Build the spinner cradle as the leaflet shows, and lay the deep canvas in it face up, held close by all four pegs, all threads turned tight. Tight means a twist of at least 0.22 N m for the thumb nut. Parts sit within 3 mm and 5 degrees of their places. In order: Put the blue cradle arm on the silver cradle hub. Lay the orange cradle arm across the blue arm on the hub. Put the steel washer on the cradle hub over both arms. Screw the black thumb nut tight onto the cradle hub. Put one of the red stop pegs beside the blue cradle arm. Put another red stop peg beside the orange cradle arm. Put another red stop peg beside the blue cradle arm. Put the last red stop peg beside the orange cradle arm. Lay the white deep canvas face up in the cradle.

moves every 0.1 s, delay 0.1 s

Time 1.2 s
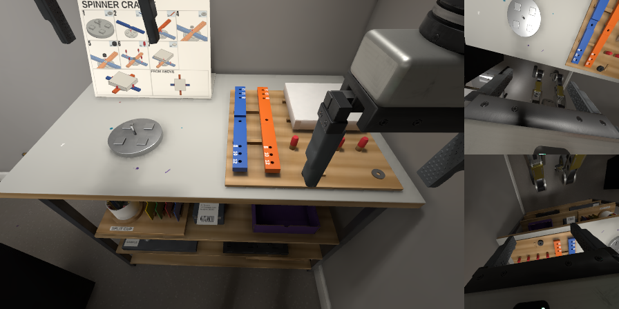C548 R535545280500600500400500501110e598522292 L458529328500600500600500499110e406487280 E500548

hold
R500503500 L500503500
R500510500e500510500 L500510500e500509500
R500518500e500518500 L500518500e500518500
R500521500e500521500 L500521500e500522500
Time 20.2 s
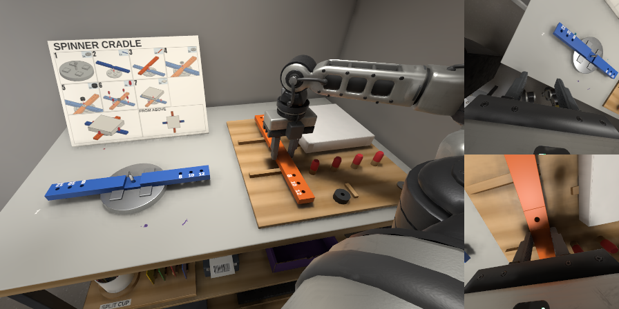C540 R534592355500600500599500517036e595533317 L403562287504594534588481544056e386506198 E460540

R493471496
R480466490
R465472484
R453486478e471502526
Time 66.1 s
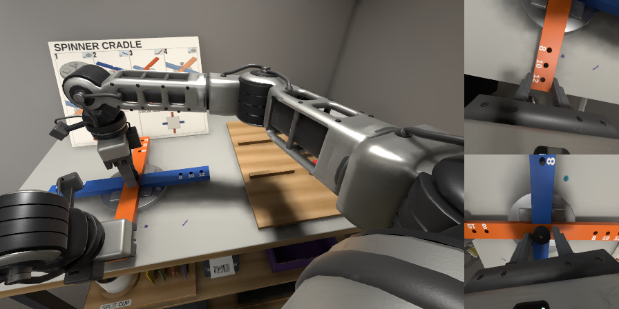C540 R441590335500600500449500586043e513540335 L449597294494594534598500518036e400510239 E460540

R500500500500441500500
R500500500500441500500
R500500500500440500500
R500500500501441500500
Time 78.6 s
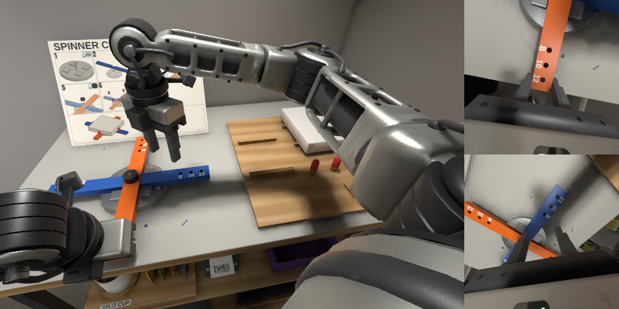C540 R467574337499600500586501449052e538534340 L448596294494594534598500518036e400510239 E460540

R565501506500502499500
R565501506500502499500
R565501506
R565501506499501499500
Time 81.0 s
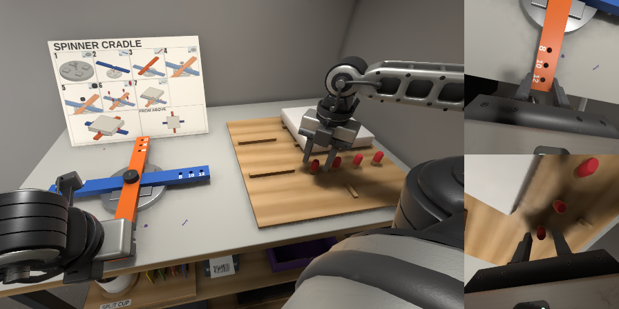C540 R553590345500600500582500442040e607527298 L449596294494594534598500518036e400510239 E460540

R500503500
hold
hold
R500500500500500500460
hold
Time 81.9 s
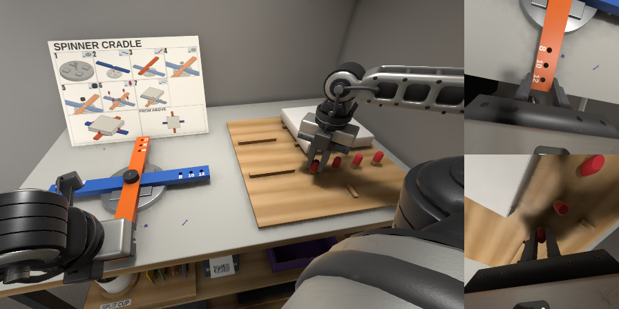C540 R553592345500600500582500442017e607527298 L449596294494594534598500518036e400510239 E460540

R498475500
R487464498
R472461497
R456474496
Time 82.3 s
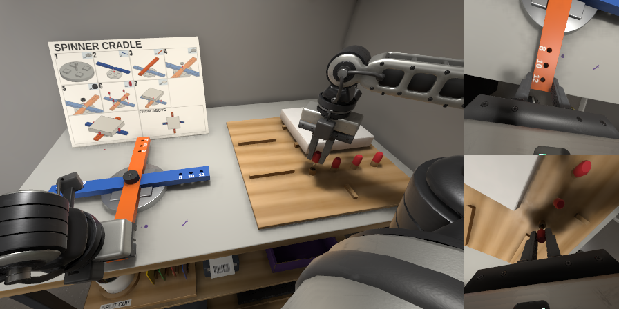C540 R550583344500600500581501442017e607529299 L448597294494594534598500518036e400510239 E460540

R444491495
R439499494
R438500494
R438500494
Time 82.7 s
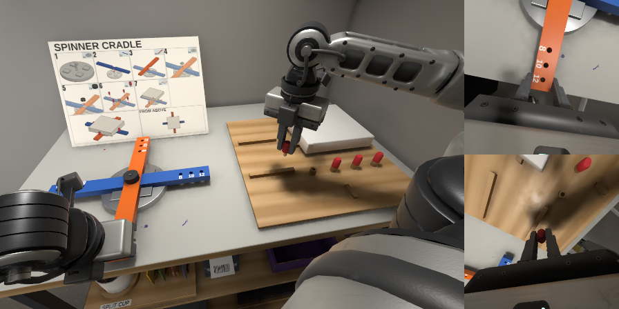C540 R531576343500600500582500442017e595532317 L449597294494594534598500518036e400510239 E460540

R438501493
R439500494
R439501494e442504525
R439504494e441502519
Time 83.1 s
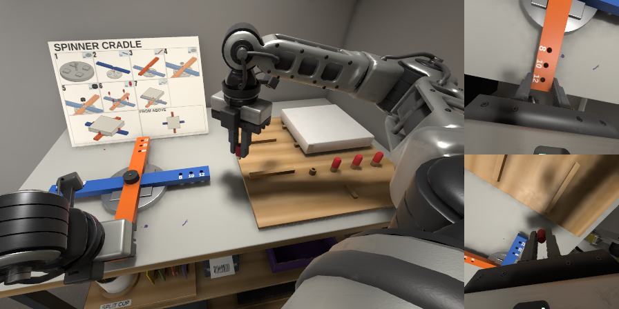C540 R501576340500600500582500442017e571536333 L449596294494594534598500518036e400510239 E460540

R440507494e441504513
R447514494e447507507
R456520495e460506503
R470519497e472507500
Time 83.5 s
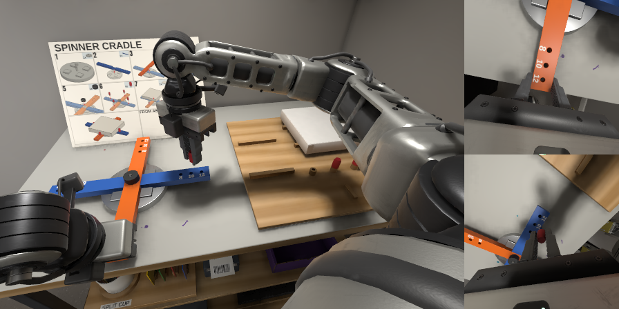C540 R476579337501600500581499442017e546538340 L449597294494594534598500518036e400510239 E460540

R483512499
R493506499500500500500
R498503500
hold
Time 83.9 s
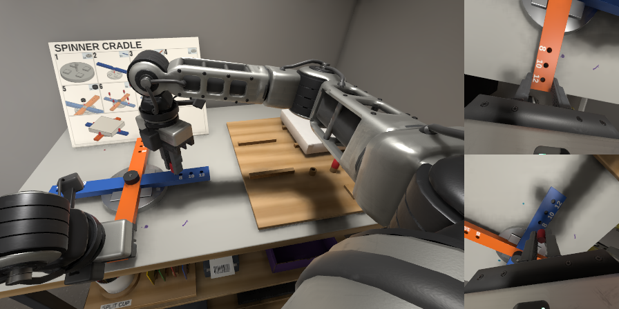C540 R467585337500600500581500442017e538540340 L449597294494594534598500518036e400510239 E460540

hold
R501500500
R502500502
R503501504
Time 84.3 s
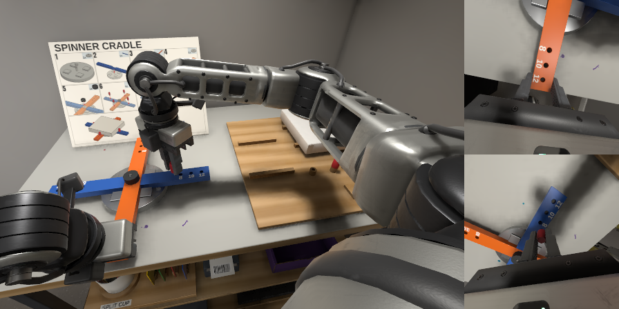C540 R467586337500600500581500442017e538540340 L449597294494594534598500518036e400510239 E460540

R503502504
R503502504
R504502505500500501500
R504502504
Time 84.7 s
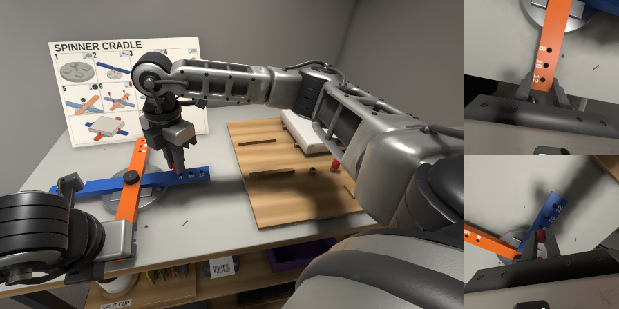C540 R468586338500600500582500442017e539541340 L449597294494594534598500518036e400510239 E460540

R502503502
R500505501
R500506500
R500506500
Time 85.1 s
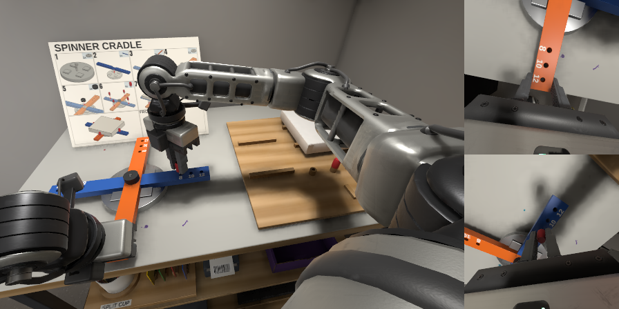C540 R469588339499600500582500442017e541541340 L449597294494594534598500518036e400510239 E460540

R500506500
R500507500
R500508500
R501510500
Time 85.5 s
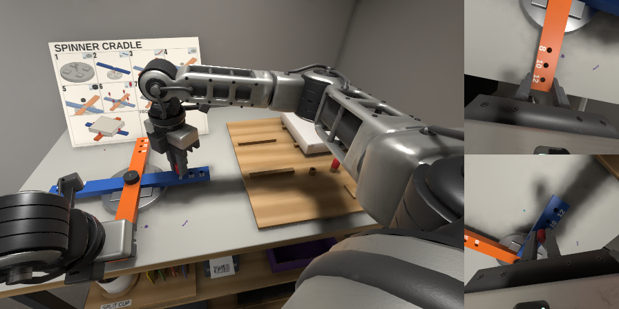C540 R469589340499600500582501442017e541542340 L449597294494594534598500518036e400510239 E460540

R501510500
R501511500
R501512500
R501512500
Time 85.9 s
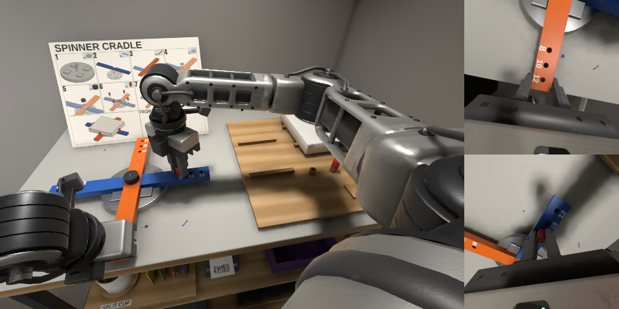C540 R469591340499600500582501442017e541543340 L449597294494594534598500518036e400510239 E460540

R500500500500500500500
hold
hold
hold
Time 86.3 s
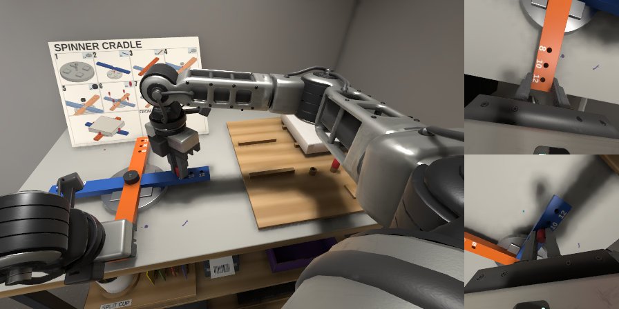C540 R469591339499600500582501442017e541543340 L449597294494594534598500518036e400510239 E460540

hold
hold
R501499500500500499500
R501498500
hold
hold
hold
R500500500500500500500
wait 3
R500500500500500500523
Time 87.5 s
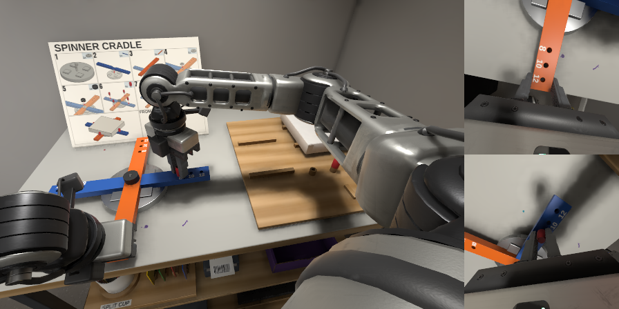C540 R469591339499600500582501442017e541543340 L449597294494594534598500518036e400510239 E460540

hold
hold
hold
R500494500
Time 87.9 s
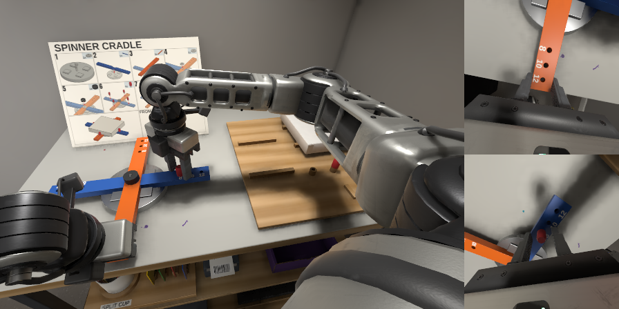C540 R469591339499600500582501442040e541543340 L449597294494594534598500518036e400510239 E460540

R501481500
R506469501
R520462502
R537466503
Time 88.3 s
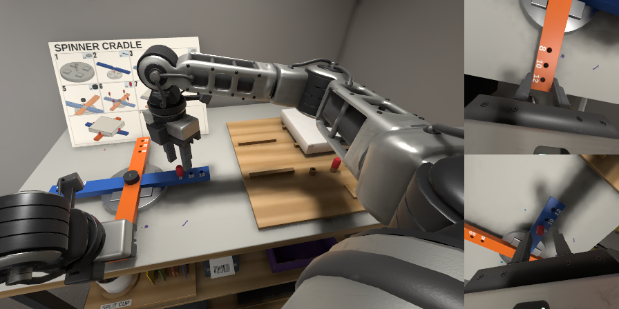C540 R471582340499600500582501442040e542540340 L449597294494594534598500518036e400510239 E460540

R552481505
R561495506499500499500
R565500505
R565500505
